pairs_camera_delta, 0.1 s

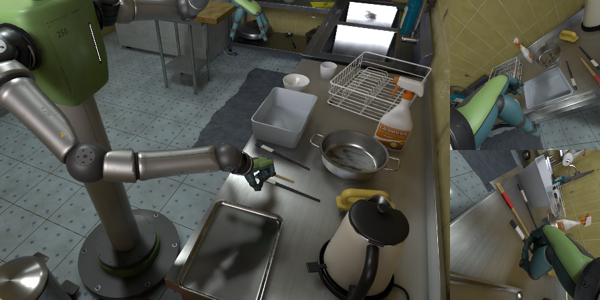R 119 114 969, 40 80 45, 46 -60 66, 0, tips 17 40 106, 20 51 108, 6 44 67, -10 41 60, -21 40 54. L 83 -398 1085, 2 76 65, -96 -16 21, 92, tips 15 12 123, 19 -106 124, 4 -84 123, -13 -94 123, -28 -99 105. Camera 1564, -2 -76 -65

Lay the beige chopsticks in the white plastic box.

R: position x=+0 y=+0 z=+0 rotation rx=-0.1 ry=+0.0 rz=+0.1 thumb thumb_x=+0 thumb_y=+1 thumb_z=-1 index index_x=+0 index_y=-2 index_z=-1 middle middle_x=+0 middle_y=+0 middle_z=+1 ring ring_x=+0 ring_y=+0 ring_z=+0 little little_x=+0 little_y=+0 little_z=+1 | L: grip=-20 index index_x=-4 index_y=+0 index_z=+0 middle middle_x=+2 middle_y=+40 middle_z=-43 ring ring_x=+2 ring_y=+55 ring_z=-48 little little_x=+7 little_y=+60 little_z=-26
